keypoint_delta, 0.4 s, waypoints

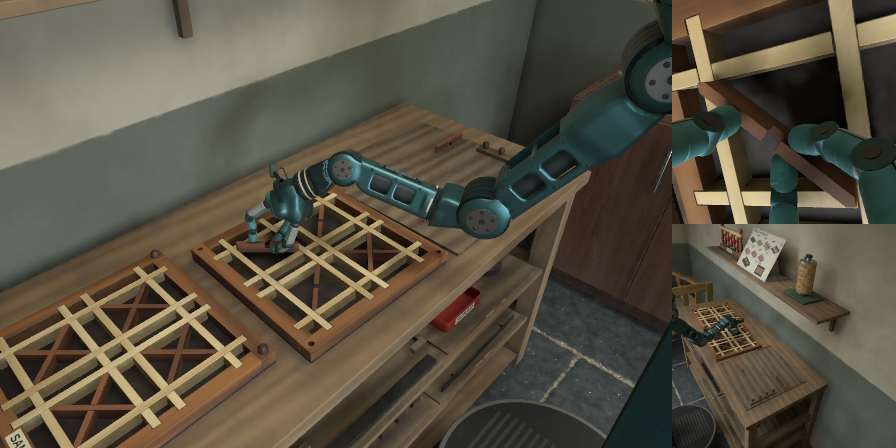R -137 694 864, -39 92 4, 92 39 0, 27, tips 0 -40 153, 11 6 152, -11 6 152. Base. Camera 745, 0 60 80, 100 0 0

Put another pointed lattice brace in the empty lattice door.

R500505500514505500487494500t500500500i492495496m508496496 B500500500
